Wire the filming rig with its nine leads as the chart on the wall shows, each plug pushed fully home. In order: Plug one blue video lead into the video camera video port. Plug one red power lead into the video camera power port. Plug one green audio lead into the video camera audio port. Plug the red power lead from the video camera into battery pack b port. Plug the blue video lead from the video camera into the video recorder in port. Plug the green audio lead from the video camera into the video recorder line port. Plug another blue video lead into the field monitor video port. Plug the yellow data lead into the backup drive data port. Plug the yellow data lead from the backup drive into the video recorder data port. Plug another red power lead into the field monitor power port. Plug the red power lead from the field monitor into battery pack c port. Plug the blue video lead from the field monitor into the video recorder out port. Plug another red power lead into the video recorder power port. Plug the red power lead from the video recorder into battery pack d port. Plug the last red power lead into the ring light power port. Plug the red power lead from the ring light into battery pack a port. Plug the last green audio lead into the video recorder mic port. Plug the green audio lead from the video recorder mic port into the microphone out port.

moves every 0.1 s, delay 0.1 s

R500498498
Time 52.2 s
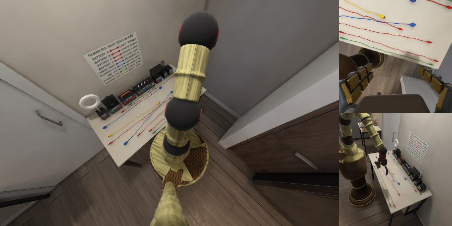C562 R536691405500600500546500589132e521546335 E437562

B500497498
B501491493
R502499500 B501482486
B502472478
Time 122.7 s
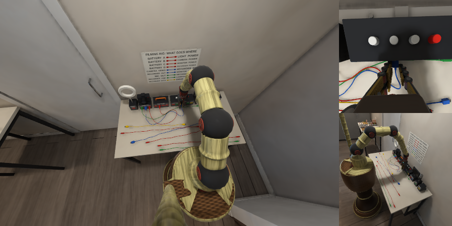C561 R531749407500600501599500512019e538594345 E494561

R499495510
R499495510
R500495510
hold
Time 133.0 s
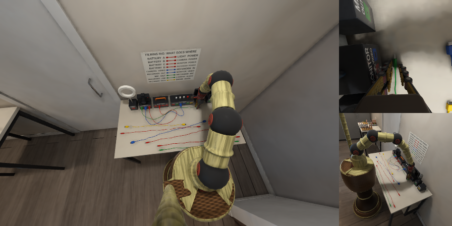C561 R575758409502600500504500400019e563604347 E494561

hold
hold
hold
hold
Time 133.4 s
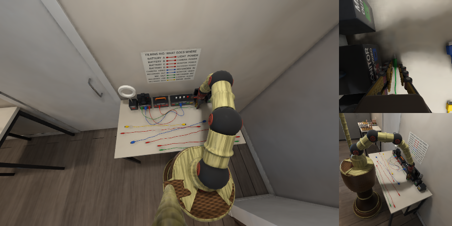C561 R575758409502600500503500400017e563604348 E494561

R499499498
hold
hold
hold
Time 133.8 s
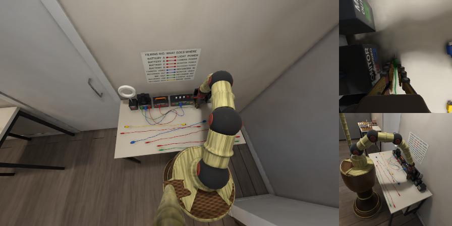C561 R575758409502600500503500400010e563604347 E494561

hold
R500492499
R499483499500499500500
R495470499500496500500
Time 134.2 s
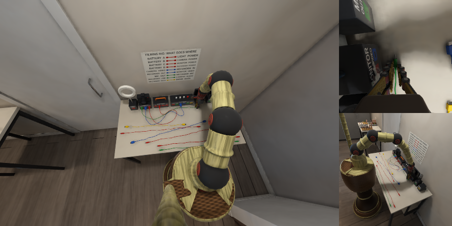C561 R575758409502600500504500400010e563603347 E494561

R489463496500491500500
R482467493500484500500
R476477491499478500500
R473487490499475500500
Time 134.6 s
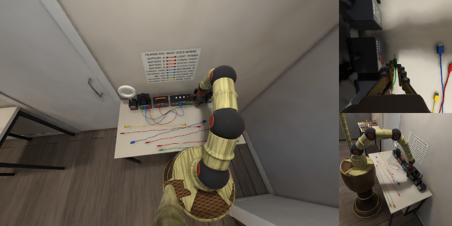C561 R571745408502600501517501401010e560592343 E494561

R472491492500474500500
R472495491500474500500
R473496490500475500500
R474498490500475500500
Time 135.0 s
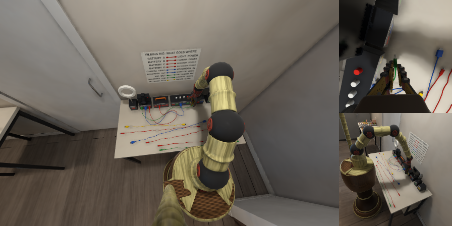C561 R559741404502600502552500414010e554587341 E494561

R474498491500475500500
R473498490500475500500
R473498490500475500500
R473498490500475500500
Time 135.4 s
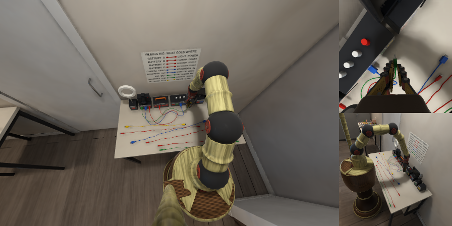C561 R548741401502600502579500439010e547585339 E494561

R473499491500475501500
R474499491500475501500
R474500490500475500500
R474500491500475500500
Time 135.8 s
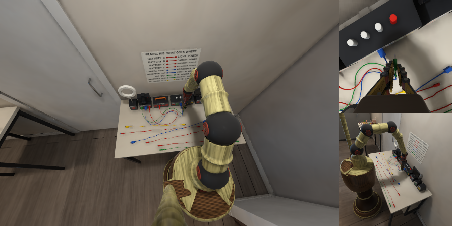C561 R537741397501600503596500472010e541583338 E494561

R474503494500476501500
R476511501500481501500
R480518509500487500500
R487517514
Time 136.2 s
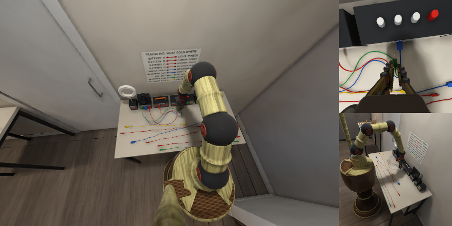C561 R526744396500600503600500505010e534585339 E494561

R493511514500498501500
R498504510
R500500505
hold
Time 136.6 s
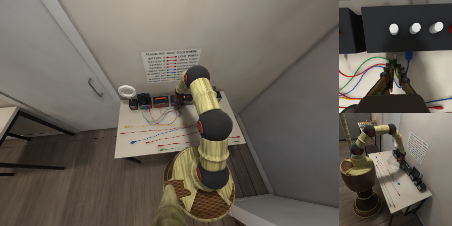C561 R522750400500600502599500512010e532592342 E494561

hold
hold
hold
hold
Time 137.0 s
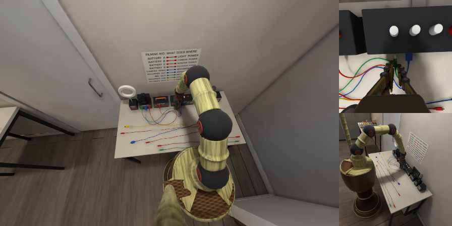C561 R522750402500600503599500511010e532592342 E494561

hold
R502498499
hold
R502498499
hold
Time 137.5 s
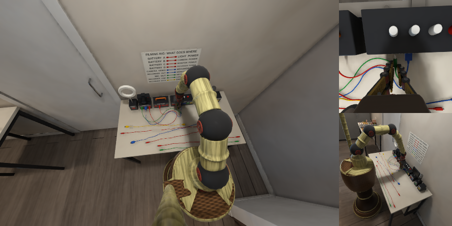C561 R522750402500600503599500511010e532592342 E494561

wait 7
R501498500
R501498501500499500500
R501498503500498500500
R500499505
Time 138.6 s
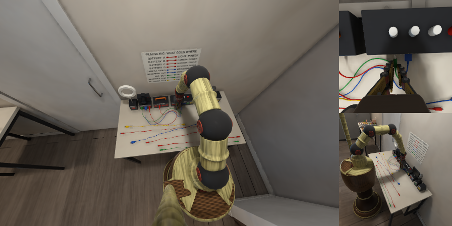C561 R522749402500600503599500512010e532592343 E494561

R500498507
R500497510501500500500
R500496511
R499495511
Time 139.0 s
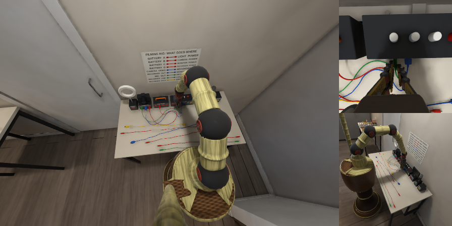C561 R522750405500600502599500513010e532594344 E494561

R499495509
R499495509
R499495510
hold
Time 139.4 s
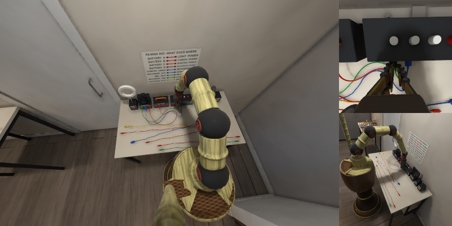C561 R521749407500600501599500513010e532595345 E494561

R499495510
hold
hold
R500497503502500500510
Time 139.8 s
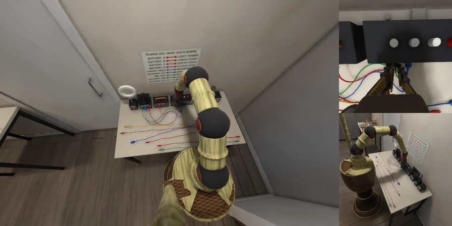C561 R521749408500600501599500513010e532595345 E494561

R500498500502500500509
R501499498
hold
R501498497
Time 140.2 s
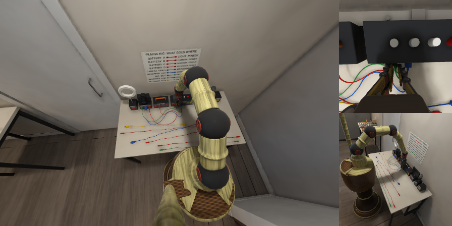C561 R521750407500600502599499513015e532595344 E494561

hold
hold
hold
hold
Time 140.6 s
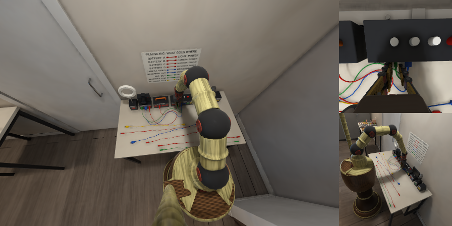C561 R522749406500600503599499513019e532594344 E494561

hold
R502493495
R504487489500501501510
R513482478500507501500
R524481469500514500500
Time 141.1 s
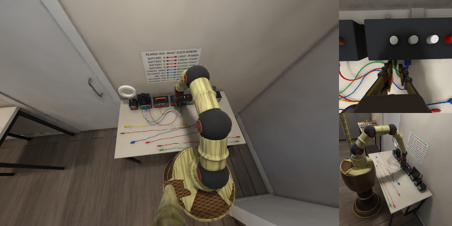C561 R522747404500600503599500512019e532592342 E494561

R533484467500520500500
R538490470500524500500
R539495478499526500500
R538498485499526500500
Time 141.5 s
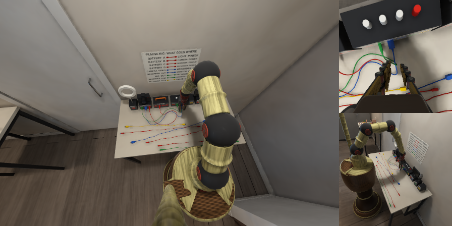C561 R534741393500600504599500486029e539582337 E494561

R538498489499526500500
R538498488499526500500
R538498485500526500500
R538499482500526499500
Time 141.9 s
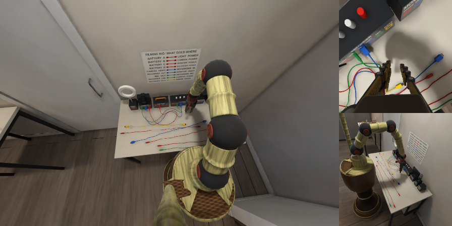C561 R550741387501600502586501449029e549580334 E494561

R538498481500525499500
R538498480499525500500
R538499479499526500500
R538500479500525500500
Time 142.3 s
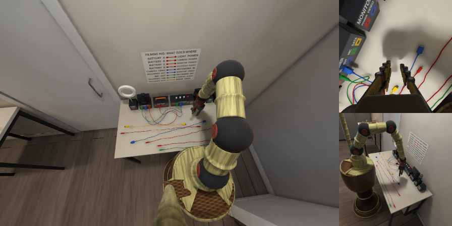C561 R566741380501600502562501421029e558578332 E494561

R537504479500522499500
R534509481500518499500
R526514484500510500500
R517515489
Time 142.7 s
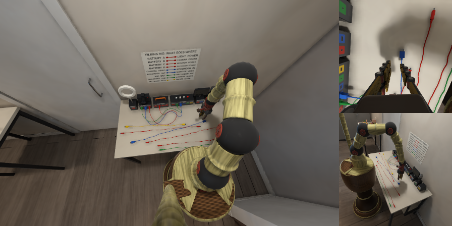C561 R581743371501600501533500406029e568579329 E494561

R508511494500500499500
R502506497
R499501499500500499500
hold
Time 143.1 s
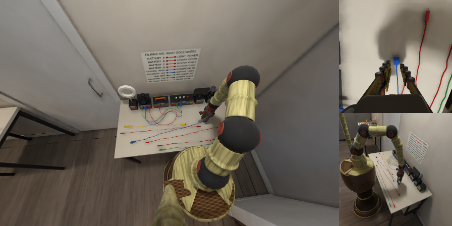C561 R585749368501600501530500405029e572583330 E494561

R500498499
hold
hold
hold
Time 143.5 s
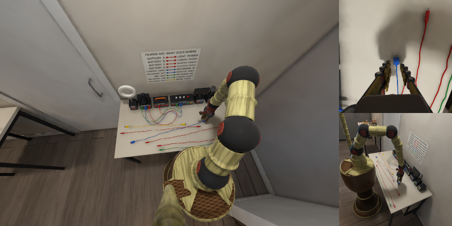C561 R586749368502600501530500405029e572583330 E494561

R498498499
R497498499
hold
hold
hold
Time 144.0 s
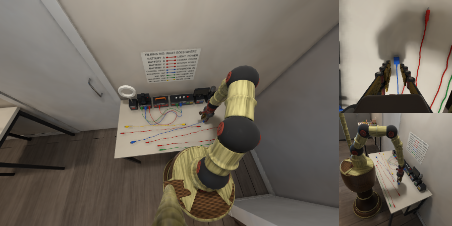C561 R585749368502600501530500405029e572583330 E494561

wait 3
R499504498
R499509496
R499514495500501500500
R500516496
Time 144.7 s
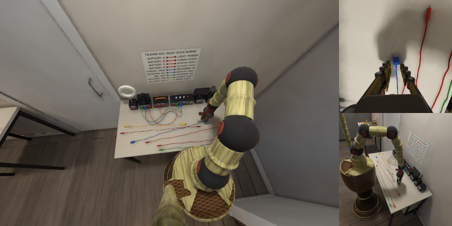C561 R585752368502600501530500405029e573584331 E494561

R500514497
R499510499
hold
R499500499
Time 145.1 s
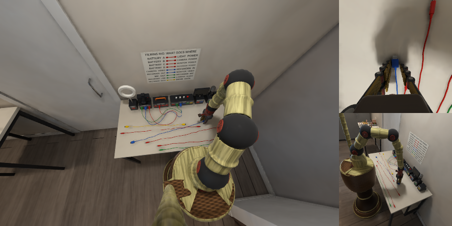C561 R585758367502600501529500404029e573590333 E494561

hold
R500499499500500500471
hold
hold
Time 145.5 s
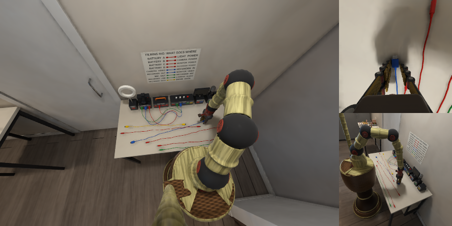C561 R585758367501600501529500404029e574590333 E494561

hold
hold
hold
hold
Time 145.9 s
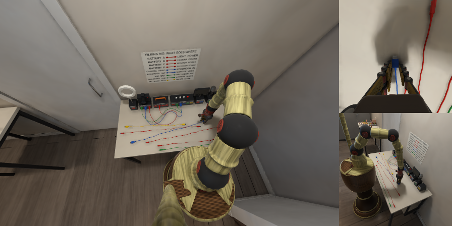C561 R585758367502600501529500404020e574590333 E494561

hold
hold
hold
R499492499
